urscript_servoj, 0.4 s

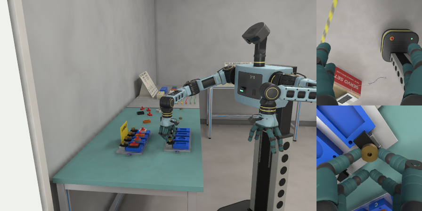R joints 71 20 -77 60 71 -86 17, 581 -140 62, 0 0 -100, 94 35 0, 20, tips 19 -17 131, 19 19 131, -19 8 128, -19 -8 128. L joints 102 92 -97 119 -88 94 -63, 373 400 199, 0 0 -100, 0 -100 0, 112, tips 19 66 131, 19 -66 131, -19 -66 131, -19 66 131. Torso joints 768. Base. Camera 1130 1126 621, -35 -90 -25, -93 37 -3
servoj([1.2308, 0.3563, -1.3390, 1.0447, 1.2416, -1.5001, 0.3006]) # right
rq_move(209) # right
set_thumb([0.019, -0.017, 0.131]) # right
set_index([0.019, 0.019, 0.131]) # right
set_middle([-0.019, 0.008, 0.128]) # right
set_ring([-0.019, -0.008, 0.128]) # right
servoj([1.7797, 1.6124, -1.6950, 2.0811, -1.5371, 1.6485, -1.0990]) # left
rq_move(0) # left
set_thumb([0.019, 0.066, 0.131]) # left
set_index([0.019, -0.066, 0.131]) # left
set_middle([-0.019, -0.066, 0.131]) # left
set_ring([-0.019, 0.066, 0.131]) # left
set_torso([0.768])
set_base([0.000, 0.000, 0.0000])

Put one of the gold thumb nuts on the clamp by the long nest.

servoj([1.1636, 0.3981, -1.2625, 1.1769, 1.1745, -1.5535, 1.4902]) # right
rq_move(243) # right
set_thumb([0.019, -0.012, 0.129]) # right
set_index([0.019, 0.008, 0.128]) # right
set_middle([-0.019, 0.010, 0.128]) # right
set_ring([-0.019, -0.009, 0.128]) # right
servoj([1.7801, 1.6122, -1.6945, 2.0801, -1.5369, 1.6493, -1.0997]) # left
set_base([0.000, 0.000, -0.0003])
